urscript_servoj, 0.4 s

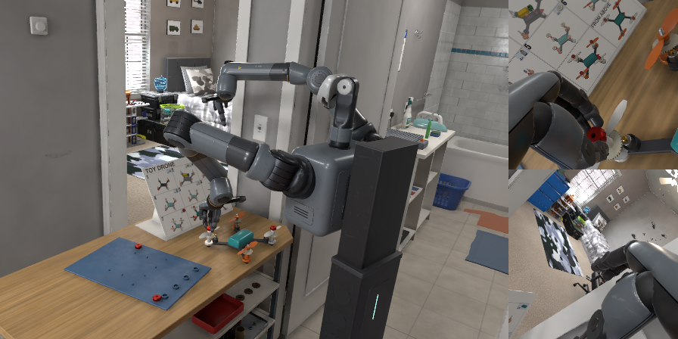R joints 141 21 -134 58 -75 70 -110, 685 -26 470, 24 -36 -90, 86 -36 37, 96, tips 17 -13 122, 29 106 123, 6 107 125, -18 107 121. L joints 102 66 -123 122 -143 39 -86, 480 148 88, 3 1 -100, -97 24 -2, 17, tips 17 -30 123, 25 -62 124, 6 -64 124, -14 -43 56. Torso joints 635. Base. Camera -689 1024 828, 70 -64 -32, -65 -75 8
servoj([2.4696, 0.3722, -2.3314, 1.0181, -1.3175, 1.2268, -1.9183]) # right
rq_move(0) # right
set_thumb([0.017, -0.013, 0.122]) # right
set_index([0.029, 0.106, 0.123]) # right
set_middle([0.006, 0.107, 0.125]) # right
set_ring([-0.018, 0.107, 0.121]) # right
servoj([1.7809, 1.1552, -2.1422, 2.1260, -2.4965, 0.6871, -1.4962]) # left
rq_move(211) # left
set_thumb([0.017, -0.030, 0.123]) # left
set_index([0.025, -0.062, 0.124]) # left
set_middle([0.006, -0.064, 0.124]) # left
set_ring([-0.014, -0.043, 0.056]) # left
set_torso([0.635])
set_base([0.000, 0.000, 0.0000])

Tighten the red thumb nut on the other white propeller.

set_index([0.029, 0.106, 0.124]) # right
servoj([1.7423, 1.1317, -2.0833, 2.1327, -2.4701, 0.8353, -1.3729]) # left
rq_move(202) # left
set_thumb([0.017, -0.029, 0.123]) # left
set_index([0.025, -0.065, 0.124]) # left
set_middle([0.006, -0.066, 0.124]) # left
set_ring([-0.013, -0.042, 0.057]) # left
set_base([0.000, 0.000, 0.0002])
